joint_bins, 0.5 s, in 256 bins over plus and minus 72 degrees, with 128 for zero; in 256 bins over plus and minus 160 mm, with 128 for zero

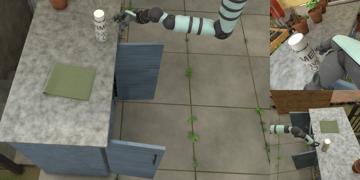R joints 6 -10 109 18 -44 70, 486 -91 1034, 73 33 -60, 30 -94 -16, 96, tips 15 -12 123, 26 105 124, 5 106 125, -16 106 122, -40 102 103. Torso joints 482. Base. Camera 374 884 2102, 0 -48 -87, -100 -4 3

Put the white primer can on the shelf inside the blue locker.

125 135 108 153 150 119 255 128 128 128 128 128 128 128 128 128 128 128 128 128 128 128 128 128 128 128
